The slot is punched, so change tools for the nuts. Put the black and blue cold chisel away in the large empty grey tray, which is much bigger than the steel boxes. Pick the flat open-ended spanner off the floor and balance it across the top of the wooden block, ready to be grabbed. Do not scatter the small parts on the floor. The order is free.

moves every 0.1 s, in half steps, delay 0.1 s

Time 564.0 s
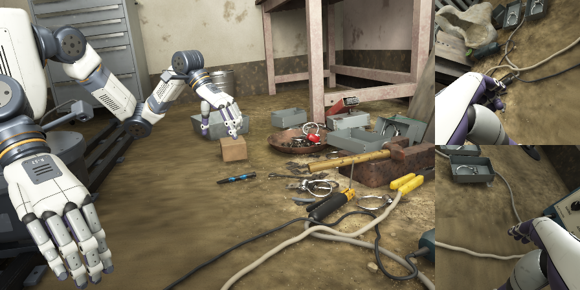C517 R447556345500600500573500431096t515488623i521606624m504606625r487607622l472604602e351503332 L496553469500600500427500569080t515512623i518394624m504440608r488438613l474423609e428549531

Lr501505475l502511464
Ll501500487
Lt500498501i499502501r501500495l501499494
L505504504500496500500t500488501i499511501l500499497
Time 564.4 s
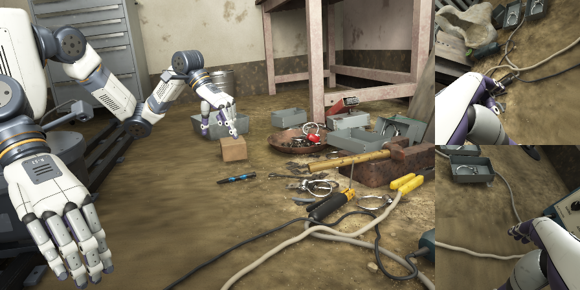C517 R447556345500600500573500431096t515488623i521606624m504606625r487607622l472604602e351503332 L496553469500600500427500569072t515512623i516395624m506456575r490460569l478462563e428549531

L512510510500488500500i500512501
L523520518500478500500t500487501i500512499
L531526525500470500500i500511490
L539534532500464500500t500497498i501514483
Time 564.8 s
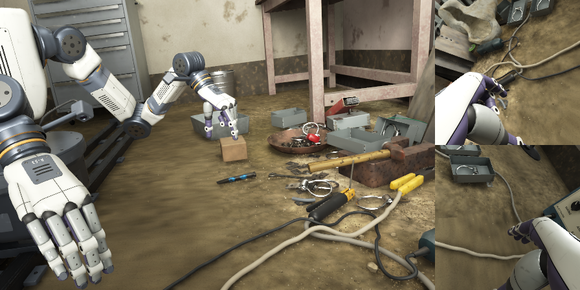C517 R447556345500600500573500431096t515488623i521606624m504606625r487607622l472604602e351503332 L498554470500600500424500565055t515501626i515406625m506456575r490459566l479461560e427550530

L543536534500460500500t500494493i501511484
L543538534500460500500t500490486i501510491
L544536533502458499500t500489484i501510498
L543538534502458499500t500490487i501511500
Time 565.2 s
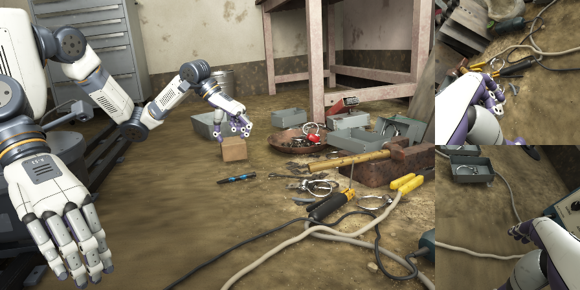C517 R447556345500600500573500431096t515488623i521606624m504606625r487607622l472604602e351503332 L505561476499600500411500545039t516493622i516423608m506456575r490459566l479461560e425552528

L543536536502458499500t501490494i501505500
L543538536499458498500t501490498i500504500
L543536534500460500500t501495500
L543538534502460499500t500497498i501507497m500500498r500500499l500500499
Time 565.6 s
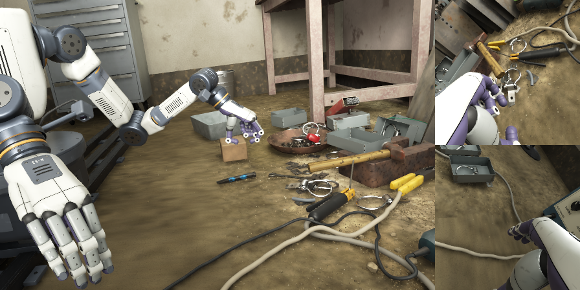C517 R447556345500600500573500431096t515488623i521606624m504606625r487607622l472604602e351503332 L515569483500600500401500514019t516478607i517433608m506456574r490459566l479461560e425554523

L544536533502458499500t500499500i500501500m500501500r500501500l501500500
L545538535502458499500t501497500r500500501
L543536536500458500500t501496500m500500501
L543536536500458500500t501495498i501504498m500500499r500500499l500500499
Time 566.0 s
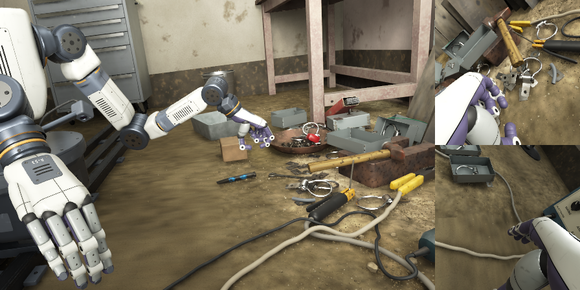C517 R447556345500600500573500431096t515488623i521606624m504606625r487607622l472604602e351503332 L524576490500600500401500486013t517474606i518436608m506457574r490460566l479461559e428556517

L543536534502458499500t500501500i500500499m500499500r500500499l500500499
L544536533502458499500t500500501i500499500r499500500l499500500
L543538534502458499500r500500501l500500501
L543538536502458499500t500499500r500500501
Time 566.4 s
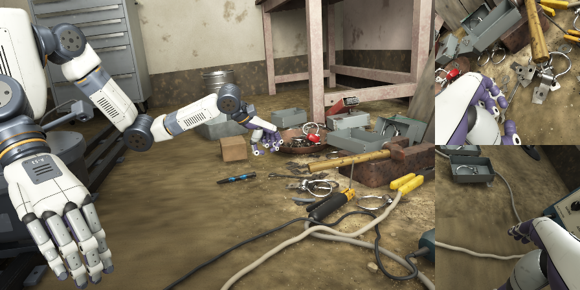C517 R447556345500600500573500431096t515488623i521606624m504606625r487607622l472604602e351503332 L532583497499600500409499459011t517472606i518436607m506456574r490460565l479461559e433556510

L543536534501460497500
L544536533501460497500
L543536534500460500500
L542538533500458500500
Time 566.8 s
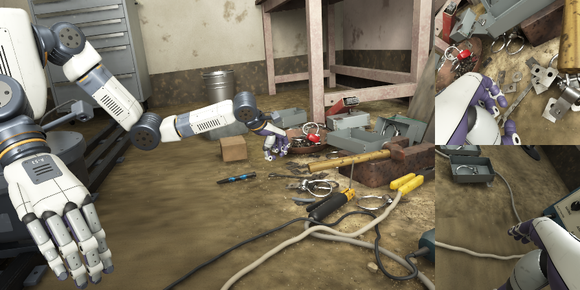C517 R447556345500600500573500431096t515488623i521606624m504606625r487607622l472604602e351503332 L541591503500600500423500436011t517471606i518435608m506456574r490460566l479461560e440553503

L536538531500458500500
L533546525502468499500
L531554525502482499500
L524554519
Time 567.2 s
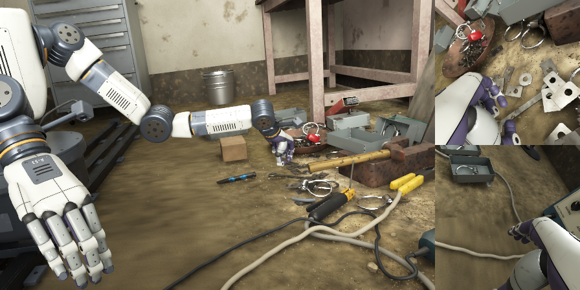C517 R447556345500600500573500431096t515488623i521606624m504606625r487607622l472604602e351503332 L549599509500600500443499418011t517471606i518435608m506456574r490460566l479461560e451546497

L516546514500498500500
L509528509
L504514503
hold
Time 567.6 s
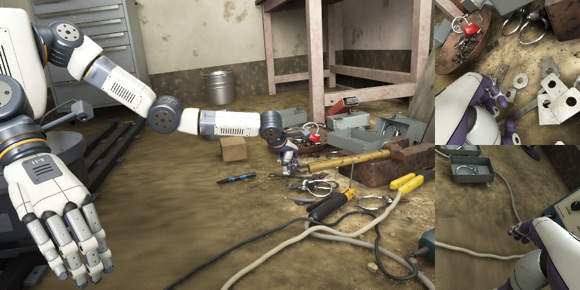C517 R447556345500600500573500431096t515488623i521606624m504606625r487607622l472604602e351503332 L552607512500600500446500416011t517471606i518435608m506456574r490460566l479461560e457540495

hold
L499502498
L501506497
L500510496
L501510497
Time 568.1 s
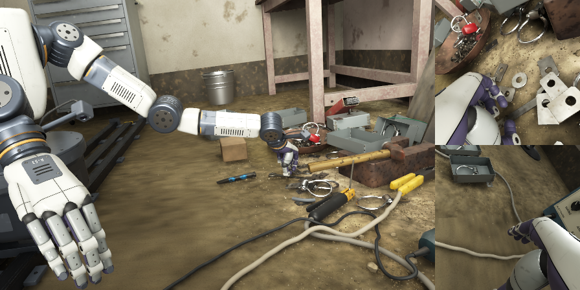C517 R447556345500600500573500431096t515488623i521606624m504606625r487607622l472604602e351503332 L552608512500600500445500416011t517471606i518435608m506456574r490460566l479461560e458540495

L500512496
L501512497
L500512500
L500512500
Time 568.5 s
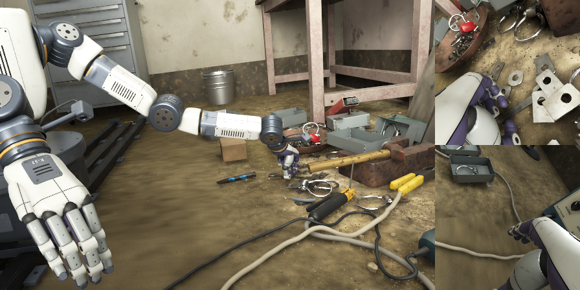C517 R447556345500600500573500431096t515488623i521606624m504606625r487607622l472604602e351503332 L553610511500600500445500416011t517471606i518435608m506456574r490460566l479461560e458539494

L500512500
L500512500
L500512500
L500500500
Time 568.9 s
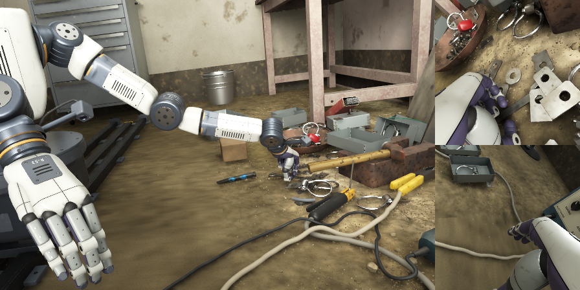C517 R447556345500600500573500431096t515488623i521606624m504606625r487607622l472604602e351503332 L553613511500600500445500416010t517471606i518435607m506456574r490460566l479461560e460538494

hold
hold
Li499500501
hold
hold
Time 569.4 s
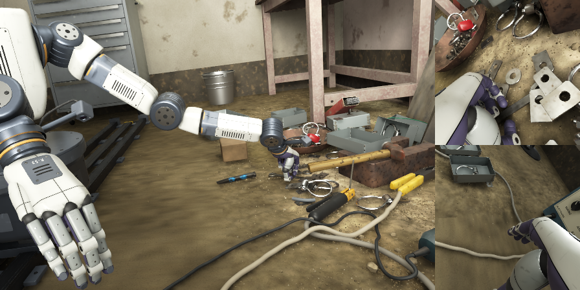C517 R447556345500600500573500431096t515488623i521606624m504606625r487607622l472604602e351503332 L553612511500600500445500416011t517471606i517435608m506456574r490460566l479461560e460538494

Lt500495500i500505500
hold
Li501505500
Li500505500
Lt500499500i500500499
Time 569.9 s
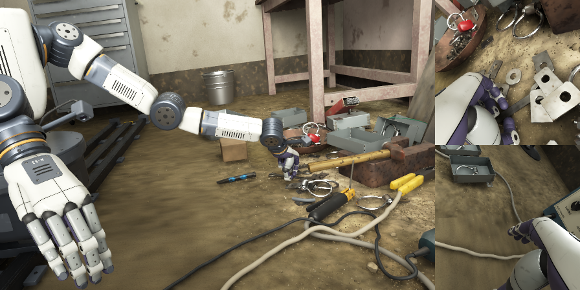C517 R447556345500600500573500431096t515488623i521606624m504606625r487607622l472604602e351503332 L553612511500600500445500416004t517467606i518439608m506456574r490460566l479461560e460538494

Lt500499500i500499499
Lt500498500i500498500
Lt500497500
Lt500497500
Lt500499500
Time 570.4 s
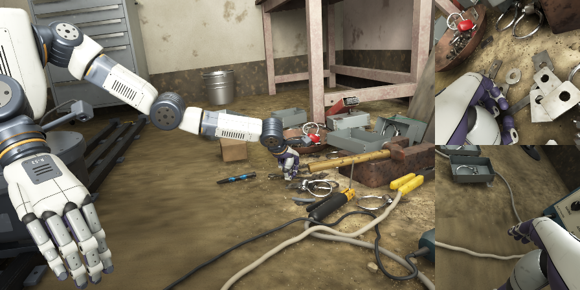C517 R447556345500600500573500431096t515488623i521606624m504606625r487607622l472604602e351503332 L553612511500600500445500416002t517465606i518439608m506456574r490460566l479461560e460538494

Lt500500499i500502499m500500499r500500499l500500499
L498502501t501499498i501504498m500500497r500500497l500500497
Ll501500497
L500504500m500500497r500500497
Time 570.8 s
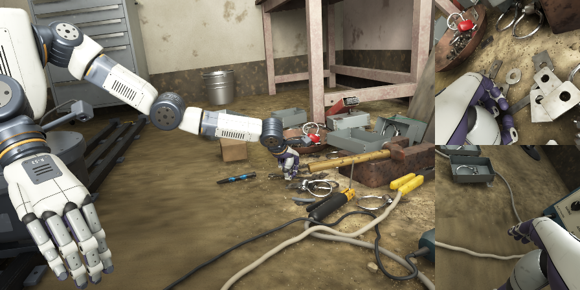C517 R447556345500600500573500431096t515488623i521606624m504606625r487607622l472604602e351503332 L553612511500600500445500416001t518464606i519440607m506456572r490460564l479461558e459538494

Lt500497499i500503499m500500497r500500497l501499497
L499504498m500500497
L499504498500500500500m500500497r500500497
Lm500500497r500500497l500500498
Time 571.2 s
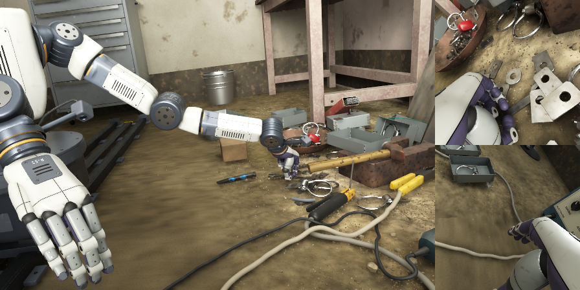C517 R447556345500600500573500431096t515488623i521606624m504606625r487607622l472604602e351503332 L553612511500600500445500416001t518464606i518440607m506456569r490460561l479460555e460538494

Lm500500497l500500498
Lm500500497r500499497l500500498
hold
Lm500499497l500499499
L498504501502500499500
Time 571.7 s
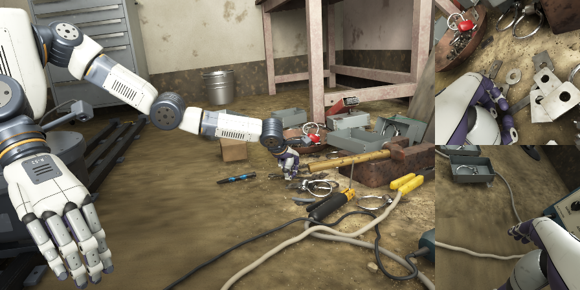C517 R447556345500600500573500431096t515488623i521606624m504606625r487607622l472604602e351503332 L553612511500600500446500416001t517464606i518440607m506456565r491459557l479460552e460538494

L497502504505500497500r499499499l500499499
L497500508510500493500
L496500513517500489500
L497498515522500486500t501496499i501504499r500498499l500499499
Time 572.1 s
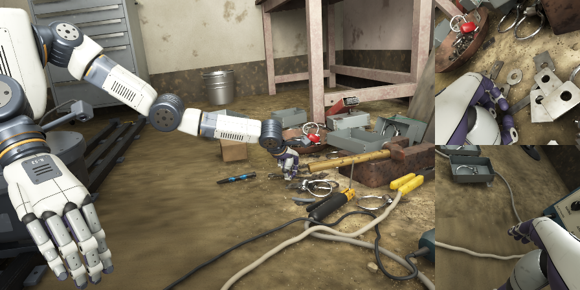C517 R447556345500600500573500431096t515488623i521606624m504606625r487607622l472604602e351503332 L553612512503600503446504416001t517464606i518440607m506455563r490458556l478459551e458539494

L497496515527500484500
L496494513529500483500
L497494513529500483500
L498496514522500486500
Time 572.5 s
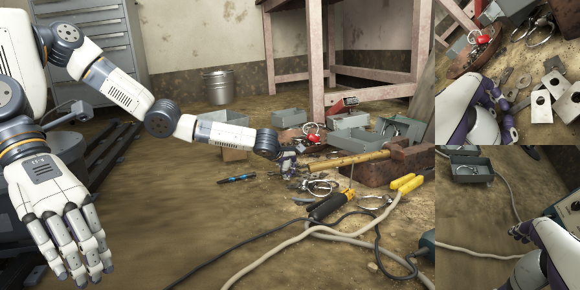C517 R447556345500600500573500431096t515488623i521606624m504606625r487607622l472604602e351503332 L552612516513597520447524419001t518464606i519441608m506455563r490457556l478458551e454543495

L498498517515500490500
L497500520509500495500
L497498524505500497500
L497498520
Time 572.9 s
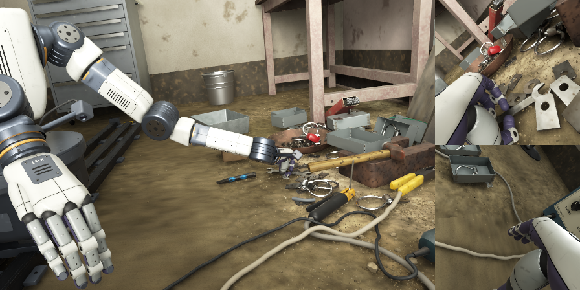C517 R447556345500600500573500431096t515488623i521606624m504606625r487607622l472604602e351503332 L552610519520593531449537422001t518464606i519441608m506455563r490457556l478458550e452545495

Lt499495498i500504498
L499500503
hold
hold
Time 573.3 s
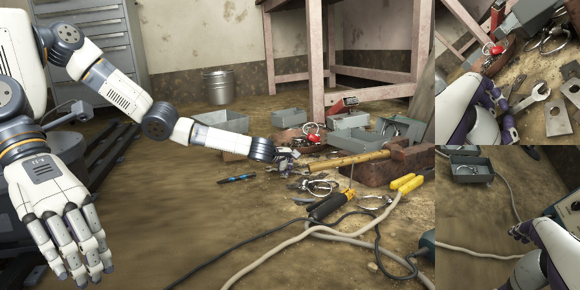C517 R447556345500600500573500431096t515488623i521606624m504606625r487607622l472604602e351503332 L552610521521593532449538422001t518464607i518441608m506455563r490457556l478458550e452545497

L492486511498496501500
L485472523496492502500
L475454538492488502500
L467440549490484503500
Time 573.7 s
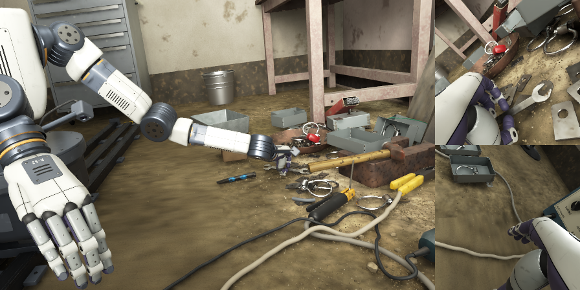C517 R447556345500600500573500431096t515488623i521606624m504606625r487607622l472604602e351503332 L551609523520593531451537421001t517464607i518441608m506455563r490457556l478458550e450547499

L459428560488482504500
L457424565488480504500
L454428569488480502500
L452436572486478503500
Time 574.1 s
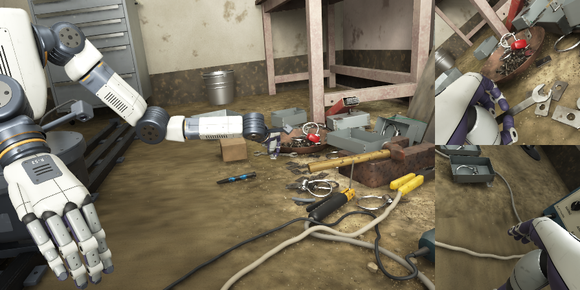C517 R447556345500600500573500431096t515488623i521606624m504606625r487607622l472604602e351503332 L543595534515595526460530413001t517464607i518441608m506455563r490457556l478458550e443550508

L446448578487478505500
L441460582487478505500
L439478586488478504500
L439490590488478504500
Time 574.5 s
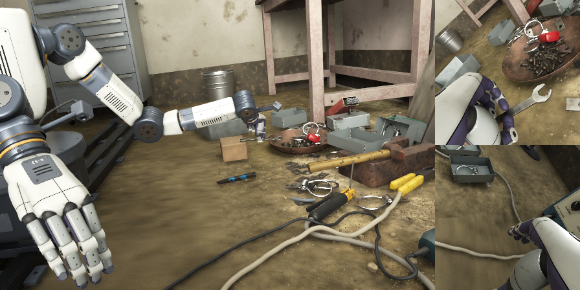C517 R447556345500600500573500431096t515488623i521606624m504606625r487607622l472604602e351503332 L533585549509598519473521406001t517464607i518441608m506455563r490457556l478458550e438551516

L438500589488480504500
L437502591488480504500e476494540
L436504589488480504500e477492539
L438504589488480504500e483490536
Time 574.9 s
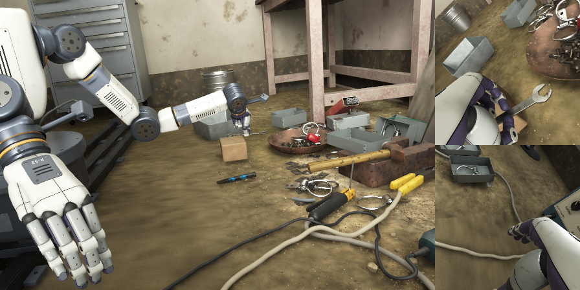C517 R447556345500600500573500431096t515488623i521606624m504606625r487607622l472604602e351503332 L521584566505599511486512402001t517464607i518441608m506455563r490457556l478458550e433551523

L444506579488480504500e490492528
L454512567488480504500e494490523
L468524546490484503500
L481534528495488503500
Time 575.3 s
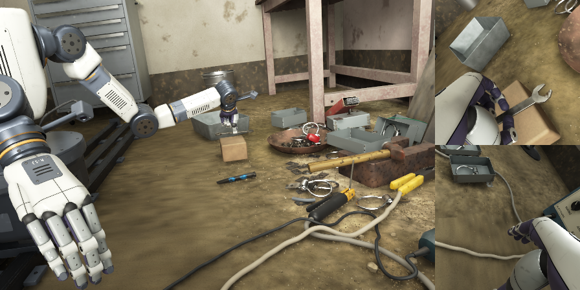C517 R447556345500600500573500431096t515488623i521606624m504606625r487607622l472604602e351503332 L511585581502600504497505400001t517464607i518441608m506455563r490457556l478458550e430549529

L491536514496492502500
L498530505
L500524500498498501500
L500518500
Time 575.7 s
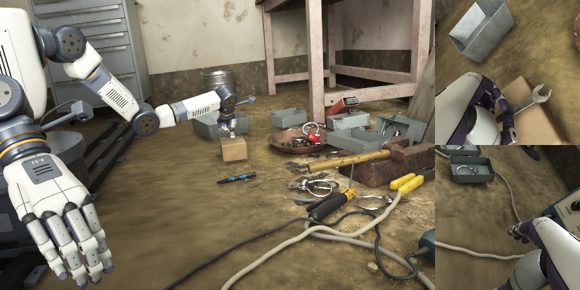C517 R447556345500600500573500431096t515488623i521606624m504606625r487607622l472604602e351503332 L508591586500600500505500400001t517464607i518441608m506455563r490457556l478458550e431548529

L500510500
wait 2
Lt500498499i500502499
L499502498t500500501i500501500
L499492498t500502500i500498500
L499480498t500505500i499495500
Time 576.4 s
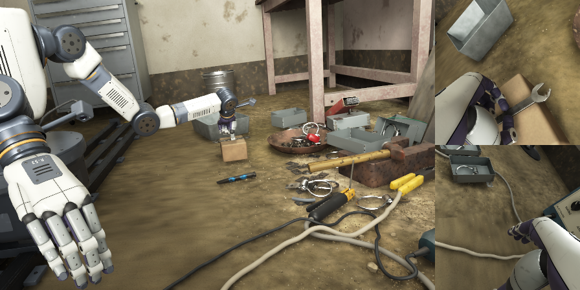C517 R447556345500600500573500431096t515488623i521606624m504606625r487607622l472604602e351503332 L508593586500600500506500400001t517464607i518441608m506455563r490457556l478458550e432548529

L500464500t500505501
L501454502t500504501m500501505r500502504l500502504
L500450500t500502500m500501506l500501503
L500454500t500502499i500499500m500500506r500502507l501502506
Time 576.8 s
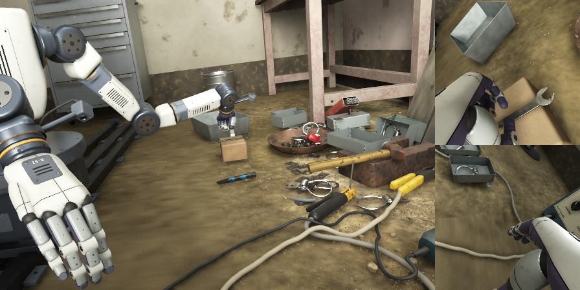C517 R447556345500600500573500431096t515488623i521606624m504606625r487607622l472604602e351503332 L508588586500600500505500400008t517469607i518436608m506455563r490457556l478458551e432548530

L500470500m500500506r500500504l500501502
L500486500m500500505r500500502l501502504
L500498500m500501504r500500502l501501503
Lm500500502
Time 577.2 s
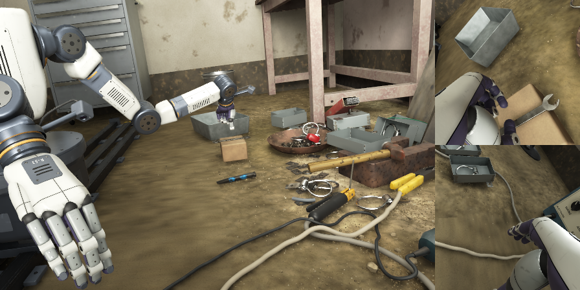C517 R447556345500600500573500431096t515488623i521606624m504606625r487607622l472604602e351503332 L508581586500600500505500400010t517471606i518435608m506456572r490459562l478461556e432547531

Lr500500502
Lt501501501i500499502m500500502l500500501
Lt501507509i499491511m499500510
Lt502518517i501476517m498486535
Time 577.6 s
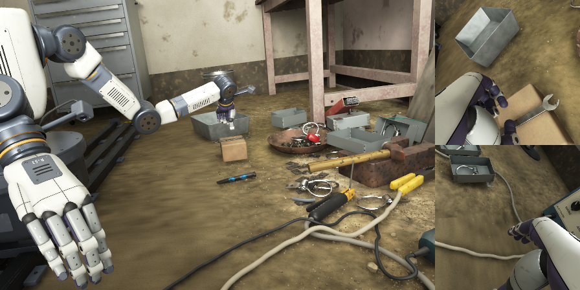C517 R447556345500600500573500431096t515488623i521606624m504606625r487607622l472604602e351503332 L508581586500600499505500400011t517471607i517434609m506456575r490459564l479461559e432547531

Lt500530516i502465513m499463547r500501501
Lt499530509i506471505m501442539
Lt498523501i506484500m502455518r500501501
Lt497511499i504494499m501474502
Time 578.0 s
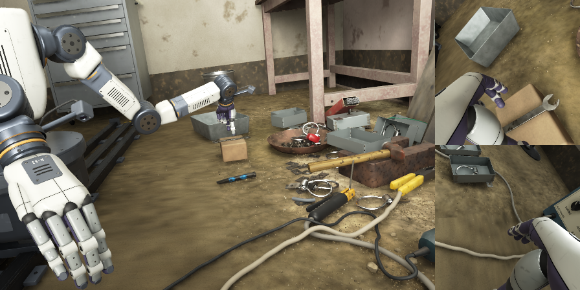C517 R447556345500600500573500431096t515488623i521606624m504606625r487607622l472604602e351503332 L508581586500600499506500400083t518503625i521397625m505413625r490460565l479461559e432547531

Lt498506498m500488499
hold
hold
L501500479500498500500t500486501i500512501m500513500
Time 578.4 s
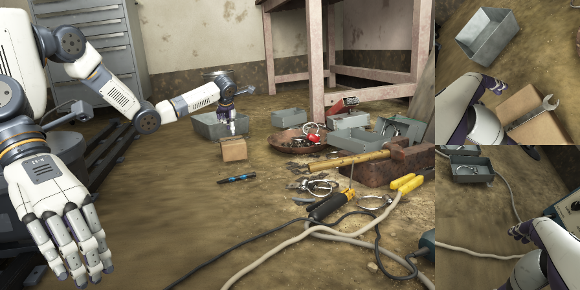C517 R447556345500600500573500431096t515488623i521606624m504606625r487607622l472604602e351503332 L508581586500600499506500400096t515512623i523394624m506394625r490460566l479461559e432547531

L500500457t500485501m500512500
L501502432502496499500t500487501i500513500m500512500
L501502419500494500500i501511500m500512500
L502504409500494500500t500490501i501512500m500512500
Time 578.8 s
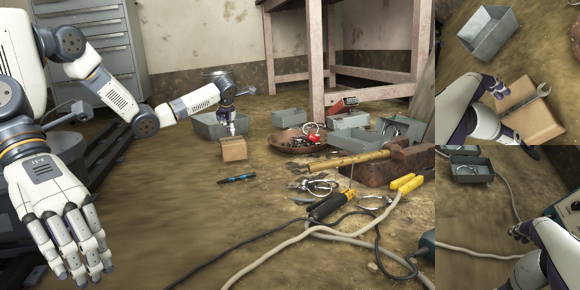C517 R447556345500600500573500431096t515488623i521606624m504606625r487607622l472604602e351503332 L508581577500600500508500400075t515498624i523408625m506407625r490460566l479461559e431549527

L502502404500494500500t499489499i500513500m500512500e498520461
L500504403500494500500t499500498i500511500m500510500
L500502403500494500500t500494499i500505500m500505500
L502502404498494501500t500502499i500501500m501500500
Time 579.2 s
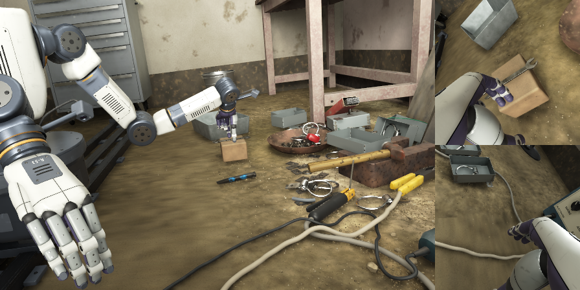C517 R447556345500600500573500431096t515488623i521606624m504606625r487607622l472604602e351503332 L507582560500600501511500401052t515488625i524422625m506421625r490460566l479461559e430554519

L501502402498494501500t501492499i500503499m500502499r500500499
L500504405498494501500t500497500i500501500m500502500r500500501
L500504405500494500500t500495500e509514426
L503510406500494500500t500494500i500503500m500503500r499500500e510514402
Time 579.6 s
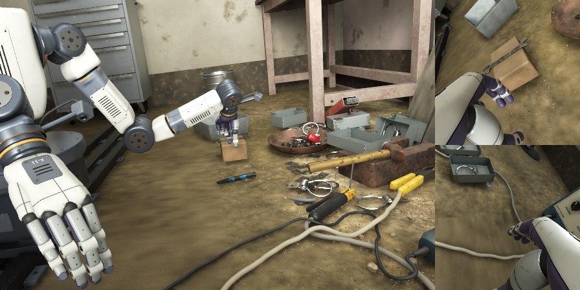C517 R447556345500600500573500431096t515488623i521606624m504606625r487607622l472604602e351503332 L507582539500600500516500401045t515484624i524425625m506424625r490460566l479461559e431557509

L501518407500494500500t501484498i499508499m500507499r500500497l500499498e508510390
L501538423t500497500i500501500m500502500r500500499l500499500e500506405
L501554441500496500500t500503500i500497500m500498500r500500501l500500501
L500568466t499508501m500496501
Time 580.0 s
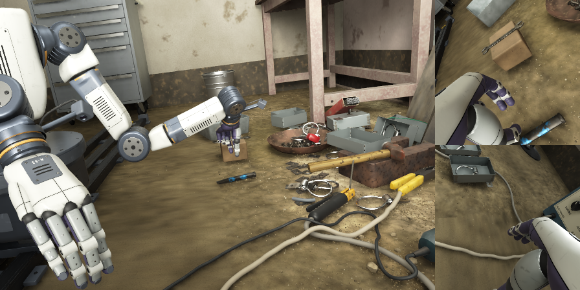C517 R447556345500600500573500431096t515488623i521606624m504606625r487607622l472604602e351503332 L507587523500600500519500402032t516475624i523429625m506428625r490460565l478460558e431559490

L500570482e487506497
L500558496e489504510
L500544500
L501522502500500500500
